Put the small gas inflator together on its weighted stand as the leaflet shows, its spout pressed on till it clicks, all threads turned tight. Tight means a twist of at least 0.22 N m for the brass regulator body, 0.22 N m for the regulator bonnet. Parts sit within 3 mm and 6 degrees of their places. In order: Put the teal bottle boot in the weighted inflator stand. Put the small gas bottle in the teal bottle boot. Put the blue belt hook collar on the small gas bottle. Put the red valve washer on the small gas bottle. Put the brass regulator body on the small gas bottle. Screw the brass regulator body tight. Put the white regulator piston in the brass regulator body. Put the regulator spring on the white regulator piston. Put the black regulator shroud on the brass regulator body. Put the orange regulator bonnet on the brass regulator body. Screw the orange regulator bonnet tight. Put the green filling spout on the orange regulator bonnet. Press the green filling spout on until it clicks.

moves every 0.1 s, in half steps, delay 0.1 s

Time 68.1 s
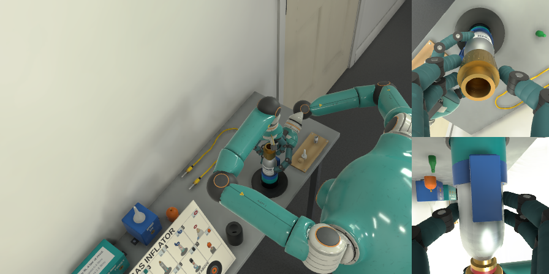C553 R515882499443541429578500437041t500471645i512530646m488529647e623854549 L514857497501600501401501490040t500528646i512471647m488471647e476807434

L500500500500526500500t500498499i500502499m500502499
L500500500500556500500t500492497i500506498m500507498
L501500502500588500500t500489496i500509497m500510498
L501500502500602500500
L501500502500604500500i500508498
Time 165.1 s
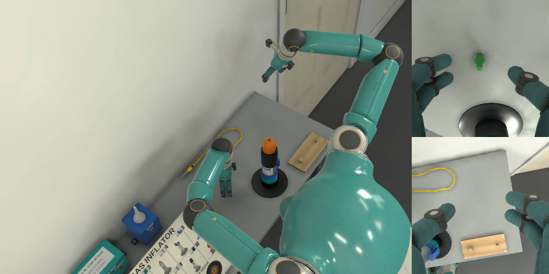C553 R522830564473592528572500569057t500462645i512536646m488536646e611791533 L473899491501600501499499600062t500540646i512461647m488461647e457823420

L499534502502500501500t500495500i500505500m500505500
L500518500t500495500i500505500m500505500
Lt500495500i500505500m500505500
L500500500t500495500i500505500m500505500
Lt500495500i500505500m500505500
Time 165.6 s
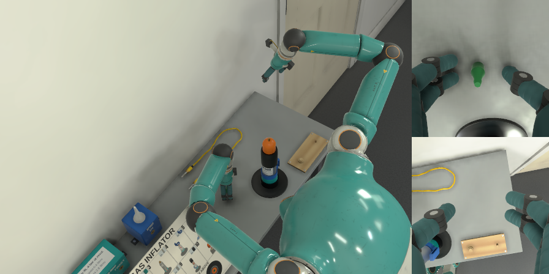C553 R522830564473592528572500569057t500462645i512536646m488536646e611791533 L473906491500600501499499600047t500532646i512468647m488469647e458827421

Lt500495500i500506500m500505500
Lt500495500i500506500m500505500
Lt500494500i500506500m500505500
Lt500495500i500506500m500505500
Lt500495500i500506500m500505500
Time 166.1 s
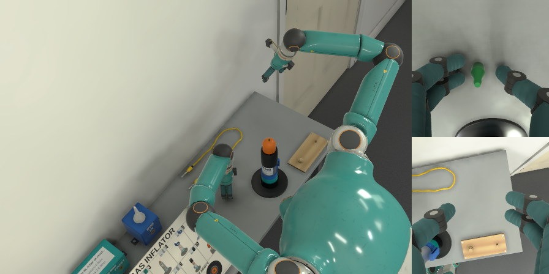C553 R522830564473592528572500569057t500462645i512536646m488536646e611791533 L473906491500600501499499600031t500524646i512476647m488476647e458827421

Lt500495500i500506500m500505500
Lt500495500i500506500m500505500
Lt500495500i500506500m500505500
Lt500495500i500506500m500505500
Lt500495500i500506500m500505500
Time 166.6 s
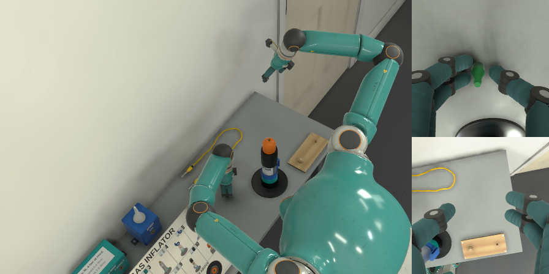C553 R522830564473592528572500569057t500462645i512536646m488536646e611791533 L473906491500600501499499600016t500517646i512485647m488483647e458827421

Lt500495500i500506500m500506500
Lt500495500i500506500m500506500
Lt500497500i500506500m500506500
Lt500497499i500503499m500502499
Lt500494497i500504497m500504498
